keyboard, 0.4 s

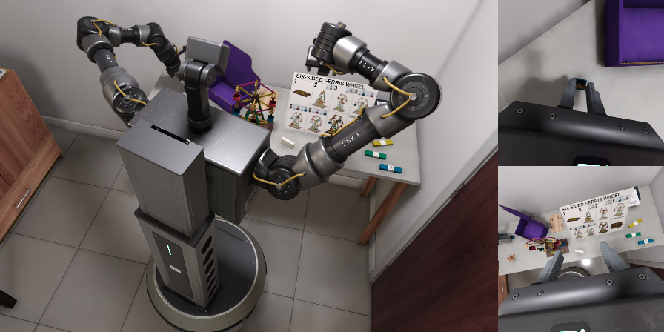R 265 734 935, 11 83 54, 98 1 -21, 69. L -238 1120 1308, 32 93 19, 51 0 -86, 20. Base. Camera 1174, 4 80 60, 100 -5 0

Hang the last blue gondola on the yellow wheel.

L> d12 r39 s9 q3 x3
